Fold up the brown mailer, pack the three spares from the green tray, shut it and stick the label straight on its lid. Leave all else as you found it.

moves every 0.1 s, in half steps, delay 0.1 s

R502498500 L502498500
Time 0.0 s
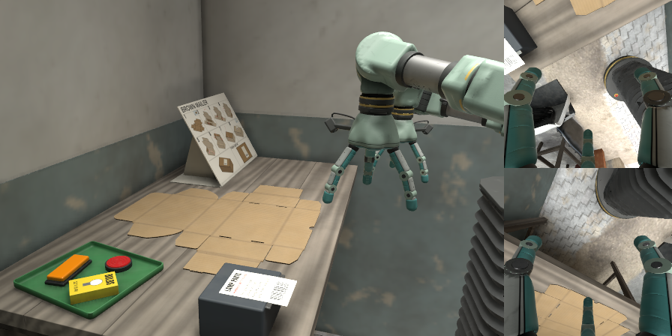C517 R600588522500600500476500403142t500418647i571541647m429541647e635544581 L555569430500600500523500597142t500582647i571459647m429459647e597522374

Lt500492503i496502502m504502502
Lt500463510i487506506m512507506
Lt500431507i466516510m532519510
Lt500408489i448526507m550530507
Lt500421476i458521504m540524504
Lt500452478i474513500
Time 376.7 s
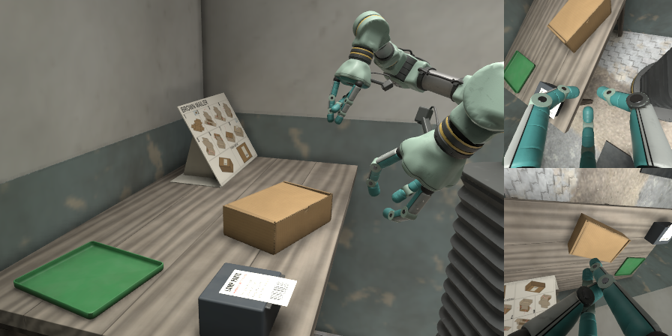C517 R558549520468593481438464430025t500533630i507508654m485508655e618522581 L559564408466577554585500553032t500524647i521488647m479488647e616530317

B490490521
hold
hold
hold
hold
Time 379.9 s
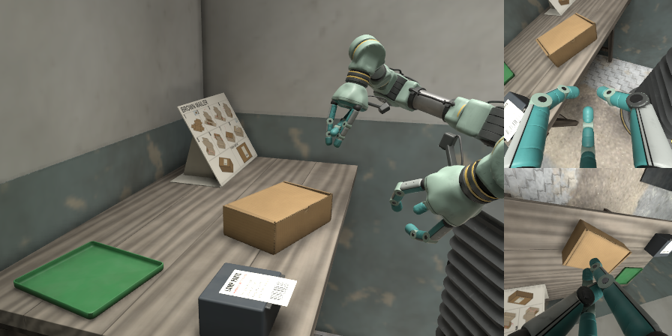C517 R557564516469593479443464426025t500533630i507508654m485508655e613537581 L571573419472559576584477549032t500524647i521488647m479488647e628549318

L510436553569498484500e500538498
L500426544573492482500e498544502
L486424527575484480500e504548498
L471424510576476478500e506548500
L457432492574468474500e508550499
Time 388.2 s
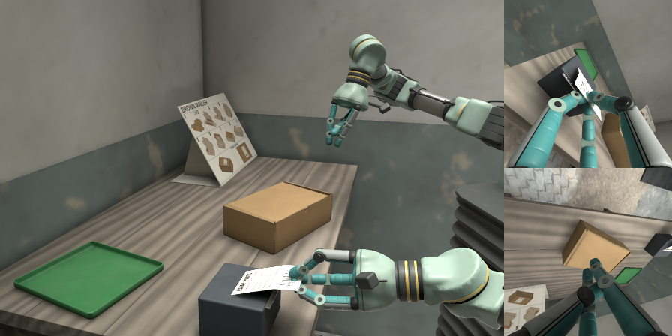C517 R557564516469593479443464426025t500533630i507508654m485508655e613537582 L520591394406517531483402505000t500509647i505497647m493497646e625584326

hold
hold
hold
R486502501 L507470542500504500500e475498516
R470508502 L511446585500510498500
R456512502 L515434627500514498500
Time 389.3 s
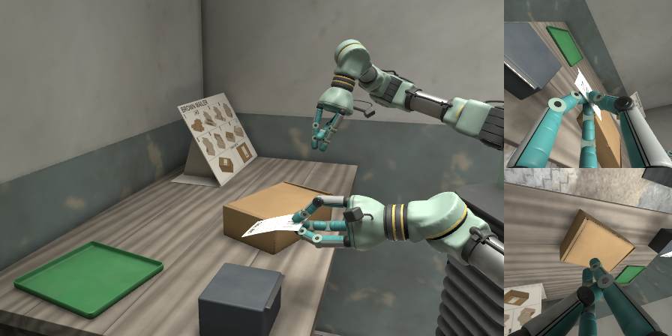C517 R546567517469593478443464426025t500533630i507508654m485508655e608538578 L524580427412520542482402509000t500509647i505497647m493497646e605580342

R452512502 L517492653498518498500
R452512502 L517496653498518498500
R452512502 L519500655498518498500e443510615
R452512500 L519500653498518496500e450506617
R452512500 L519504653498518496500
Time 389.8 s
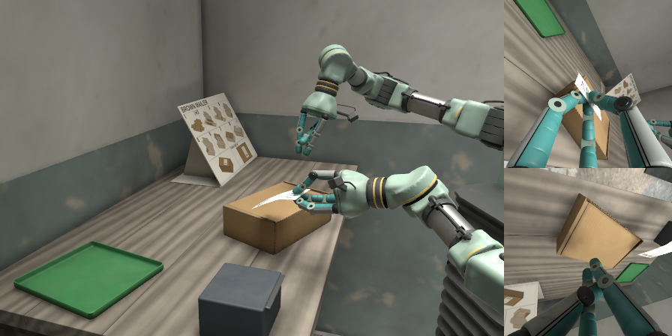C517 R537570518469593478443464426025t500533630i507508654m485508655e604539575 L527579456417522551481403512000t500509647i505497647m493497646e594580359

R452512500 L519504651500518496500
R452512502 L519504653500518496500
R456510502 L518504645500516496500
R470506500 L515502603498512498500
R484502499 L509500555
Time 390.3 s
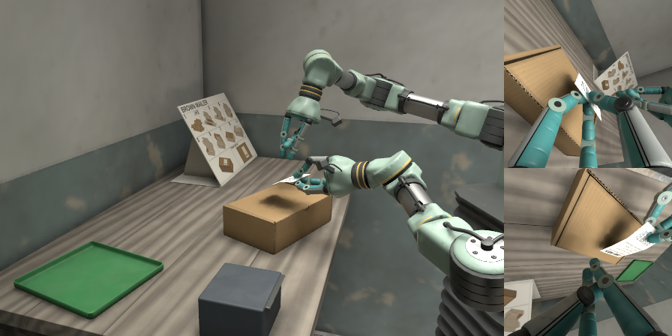C517 R526573519469593478443464426025t500533630i507508654m485508655e599539571 L530581488425526561480403516000t500509647i505497647m493497646e587580384

hold
hold
hold
hold
hold
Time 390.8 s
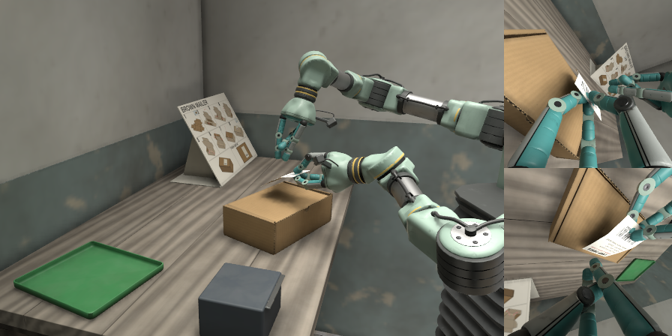C517 R524574519469593479443464426025t500533630i507508654m485508655e598540570 L531581495427526563480403517000t500509647i505497647m493497646e586579390

hold
R502498498 L504496498
hold
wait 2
R495512488 L504512498
R486528477 L506526498500498500500
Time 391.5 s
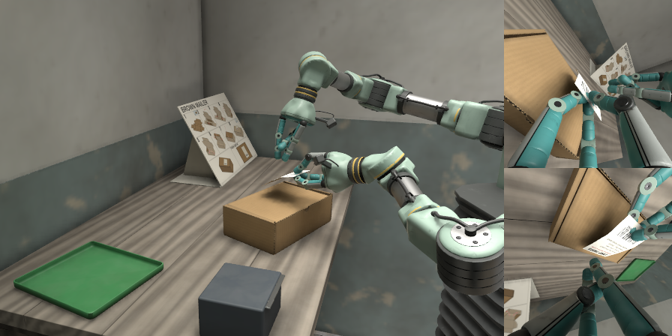C517 R524574519469593479443464426025t500533630i507508654m485508655e598540570 L531581495427526563480403517000t500509647i505497647m493497646e586579390

R479544468 L508540495
R475548466 L508542495
R477548468 L508542495500498500500
R479544470 L508540497
R486530477 L506528498
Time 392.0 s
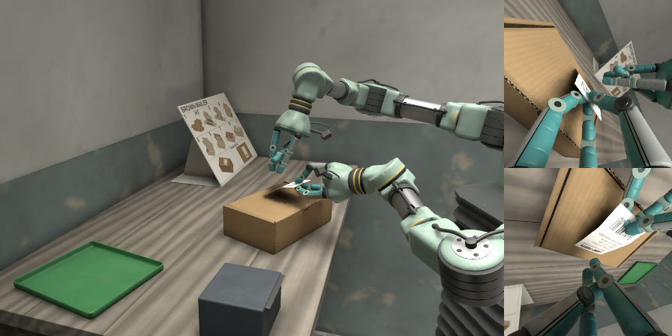C517 R520582514469593479443464426025t500533630i507508654m485508655e594544566 L532588494426526562480404517000t500509647i505497647m493497646e587585389

L504514498502498502500
hold
hold
L504496500500500500500
hold
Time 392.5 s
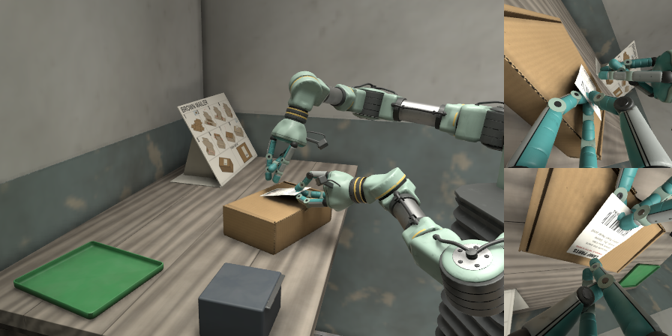C517 R518587511469593479443464426025t500533630i507508654m485508655e592546564 L532592494425525561480403516000t500509647i505497647m493497646e589588390

hold
hold
R504508500
R506522500
R506532501
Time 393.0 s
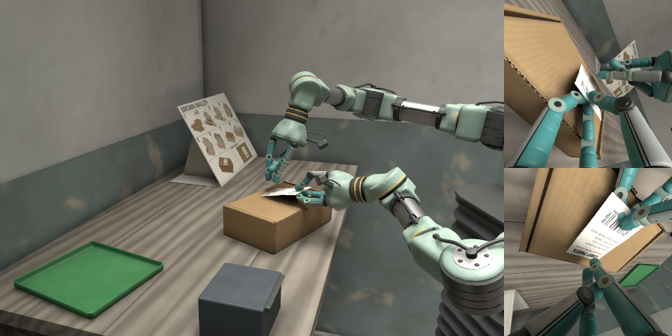C517 R518587511469593479443464426025t500533630i507508654m485508655e592546564 L532592494426526562480403516000t500509647i505497647m493497646e589588390

R506532501
R504524500
R504518498
R504512498
R504508498
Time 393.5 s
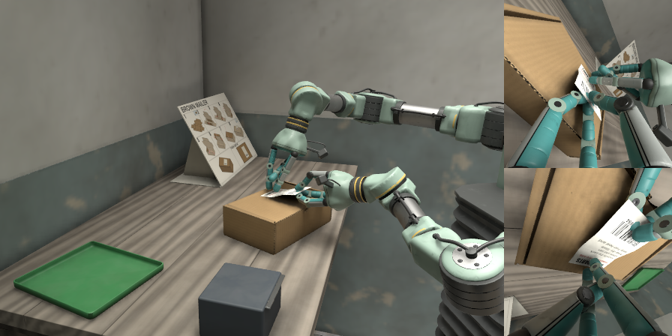C517 R518593511469593479443464426025t500533630i507508654m485508655e592549565 L532592494426526562480403516000t500509647i505497647m493497646e589588390

hold
hold
R502500498 L502498498
Ri505504501
Ri506504501
Ri506505501
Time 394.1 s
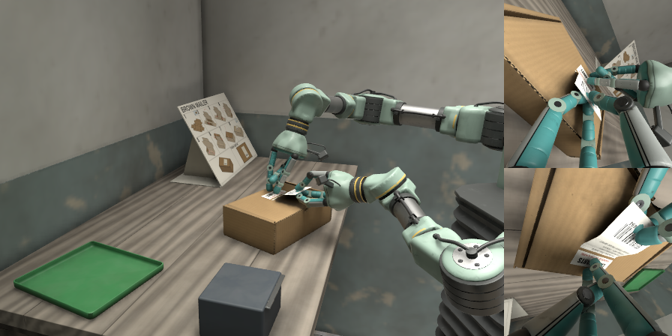C517 R518594512469593478443464426025t500533630i507508654m485508655e593550566 L532592494426526562480403516000t500509647i505497647m493497646e589588390

Ri507505501
Ri508506501
Ri509506501 L502496496
Ri509506501
Ri510505501
Ri510505501
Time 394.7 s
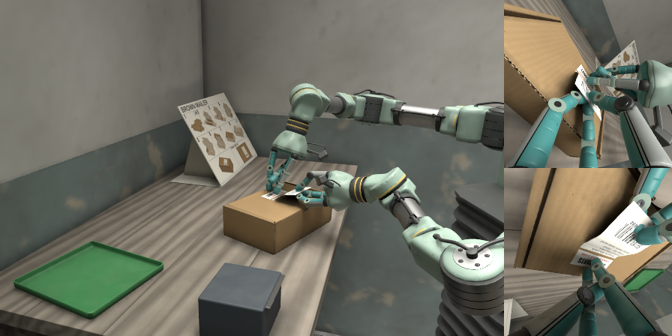C517 R518594512469593478443464426027t500534630i508511655m485508655e593550566 L532592494426526562480403516000t500509647i505497647m493497646e589588389

Ri510505500
Ri511505500
Ri512505500
R506498496i510504499
R511498491i509503500
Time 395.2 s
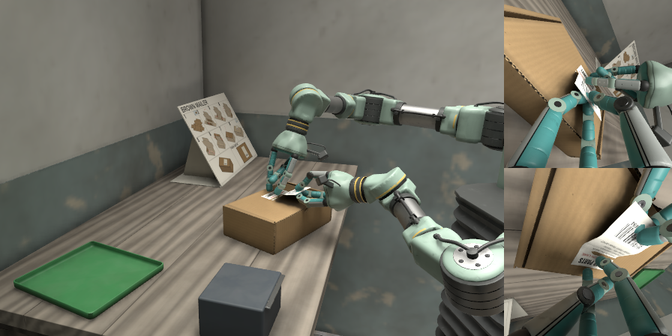C517 R518595511469593478443464426032t500534630i515515654m485508655e593550566 L532592494426526562480403516000t500509647i505497647m493497646e589588389

R517498487i506501500
R521496484i503500501
R519496484i502499501
Ri503498502
Ri504497502
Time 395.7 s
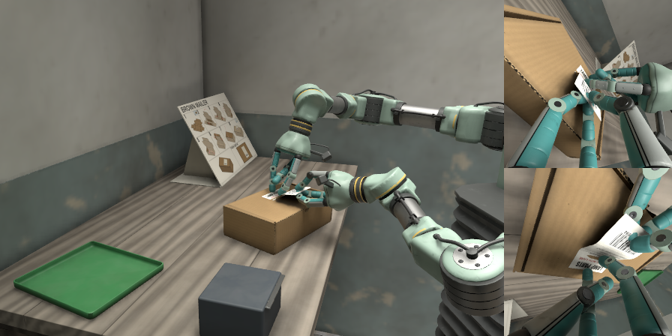C517 R521594510469593479443464427034t500534630i517518654m485508655e593550566 L532592494426526562480403516000t500509647i505497647m493497646e589588389

Ri505496502
hold
R504500498i505495502
L500498500
R502502500i506494502 L498498502
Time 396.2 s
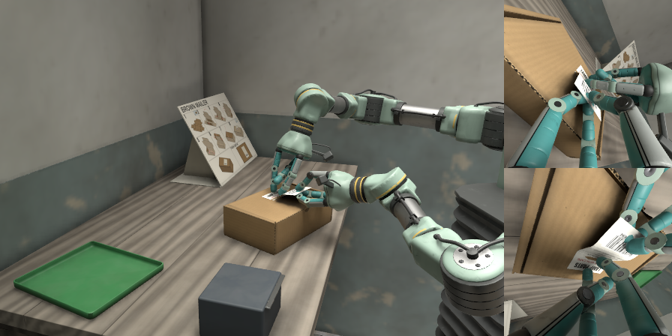C517 R521594509469592478443463427032t500534630i514516654m485508655e593550566 L532592494426526562480403516000t500509647i505497647m493497646e589588389

R498504504i506494501 L494498504
R495504506i506493501 L493498507
R495506506 L493498507
Ri505494501
R498504502i504495501
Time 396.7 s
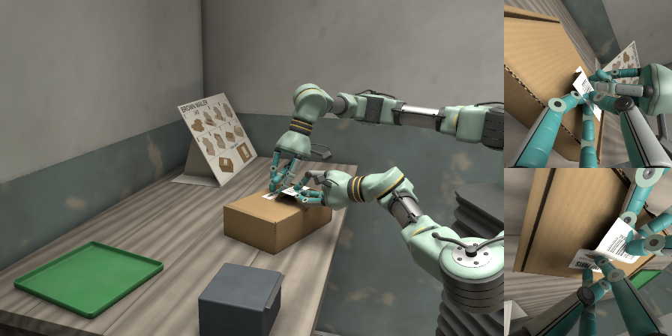C517 R520594510469592478443463427031t500534630i515513656m485508655e593551566 L531592495425526562480403516000t500509647i505497647m493496646e588588390

R500504500i502495500
Ri504496500
Ri504497500
Ri503497500
Ri501496500 Lt500492496i491506493m509505494
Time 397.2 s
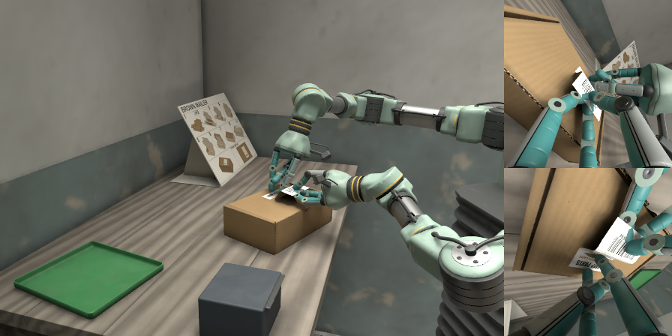C517 R520594510469592478443463427031t500534630i516512656m485508655e593551566 L531592495425526562480403516000t500509647i505497647m493496646e588588391

Ri500496500 L504498496t500498498i498502497m502501497
Ri499495500 L507498493t500505499i506497499m495497499
Ri500496500 L511498489t500507500i508496500m493496500
Ri499496499 L511498489t500507501i510495501m494497501
Ri496495498 L509496489i510495502
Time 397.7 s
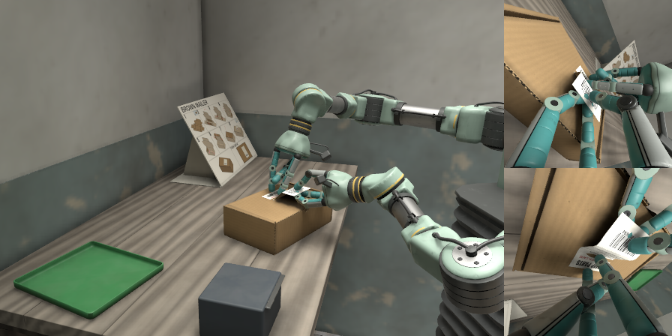C517 R520594510469592478443463427031t500534630i515512656m485508655e593551566 L532592495426526562480403516005t500512646i507495645m490494645e589588390

L511496487t500501500i509496502m498499501
Ri499496499 L519494484i506498501
Ri498496499 L528494476
L537492467e510516471
L543488458i499503499
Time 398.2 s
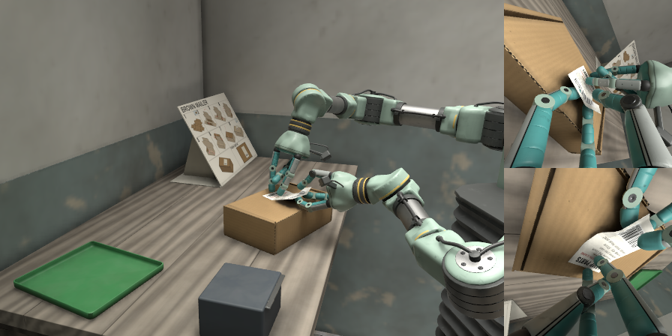C517 R520594510469592478443463427030t500534630i513512655m485508655e593551566 L534592492426526562480403516019t500516646i518489648m486492647e589589387

L546484446
Ri496495499 L543476432i496505498
L539470418i495505498
Ri494494498 L531464409i495505498
Ri494494498 L518464404i497501499
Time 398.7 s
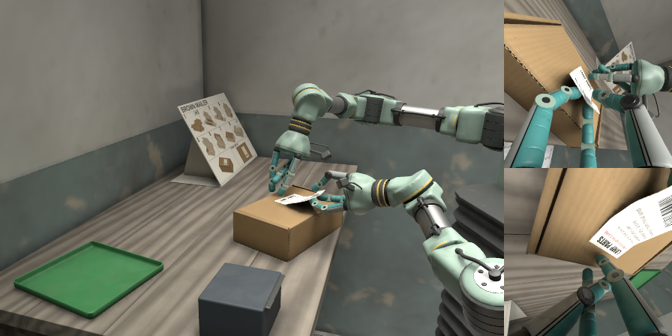C517 R520594510469592477443463427032t500534630i516514656m485508655e593551566 L542589481426526562480403516018t500516646i517492647m486492647e592590377

Ri494494498 L507468421i499500500
Ri494494498 L502478450
hold
Ri494494498
hold
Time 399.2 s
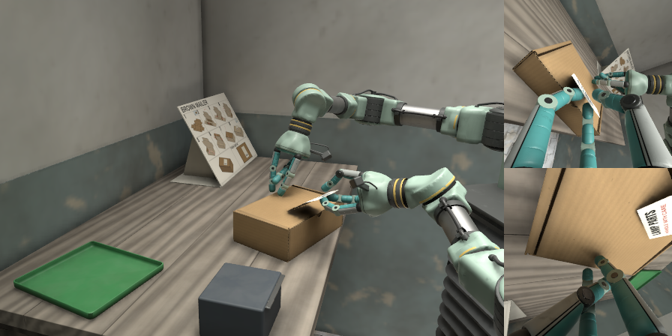C517 R520594509469592478443463427031t500534630i514513656m485508655e593551566 L544584467426526562480403516016t500516646i514493646m486492647e594585363

Ri493493498
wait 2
Ri495493498
Ri494493498 L500498500
hold
Ri495493498
Ri494492497
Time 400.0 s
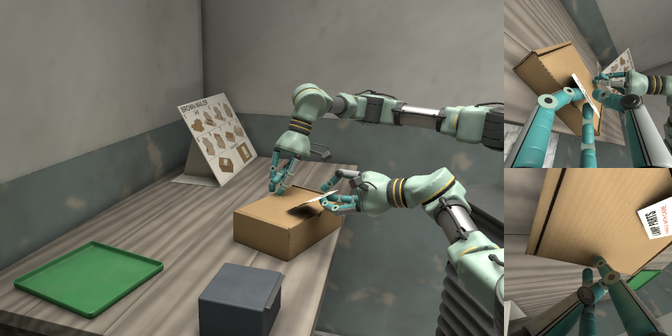C517 R520594510469592478443463427029t500534630i511512655m485508655e593551566 L544584467426526562480403516016t500516646i514493646m486492647e594585363

Ri493492497
Ri495493497
Ri498495498 Lt500497500i496501500m503502500
Ri499495498 Lt500496500i496502500m504503500
Lt500496500i496502500m504503500
Ri498495498 Lt500496500i496502500m505503500
Lt500496500i496502500m505503500
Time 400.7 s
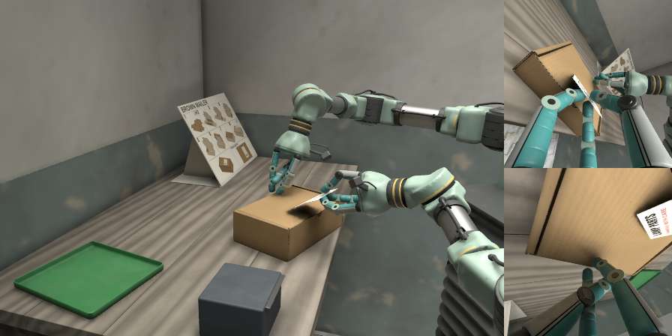C517 R520594510469592478443463427028t500534630i510511654m485508655e593551566 L544584467426526562480403516008t500512646i511494647m490494647e594585363

Ri498494499 Lt500496500i496502500m505503500
Ri499495500 Li495503499m505503499
Lt500499500i498501499m502501499
Lt500496497i495503496m505504496
Ri501496500 Lt500492496i491505494m509506494
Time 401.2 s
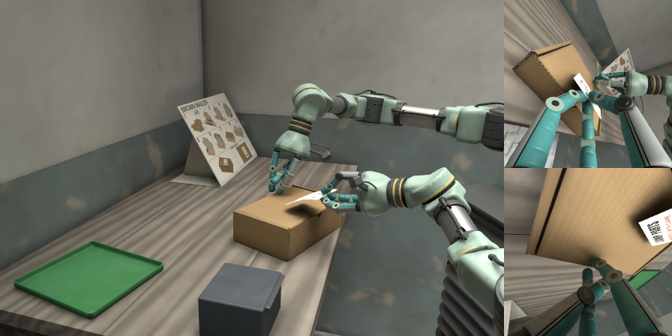C517 R520594510469592478443463427027t500534630i509511654m485508655e593551566 L544584467426526562480403516002t500510647i508495647m494496647e594585363

Ri502496500 Lt500491495i489507493m512507492
Ri503497501
hold
Ri504497501
hold
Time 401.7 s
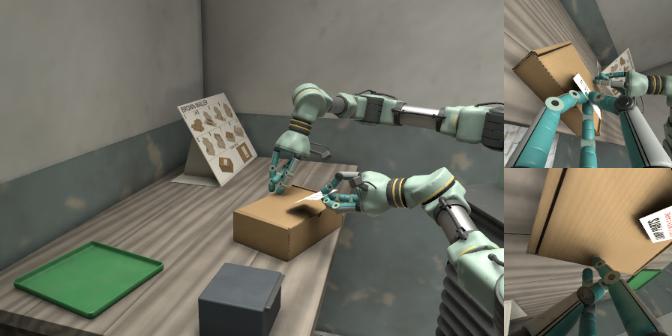C517 R520594510469592478443463427027t500534630i509511655m485508655e593551566 L544584468426526562480403516000t500509646i506496646m494497646e594585363

hold
R502484500 L496486524498496502500
R504462500i504497501 L488476549496490504500
R518434502i505498501 L482474576495486506500
R535414507i501503500 L479482582493484507500
R553402512502498500500i501505500e524446518 L481492586493486507500e477508614
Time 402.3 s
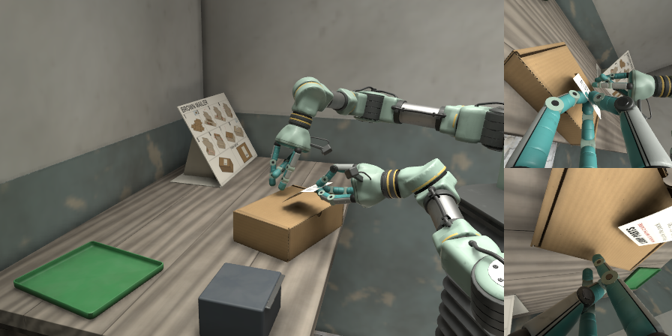C517 R521588510469593478443464427029t500534630i514509656m485508655e593548566 L541582475422526557481403517000t500509646i506496646m495497646e591584372

R559402511i501505500 L483496580495486506500
R545428508i503504501 L489498557496490504500
R526460502i503503501 L494498529
hold
Ri503502501
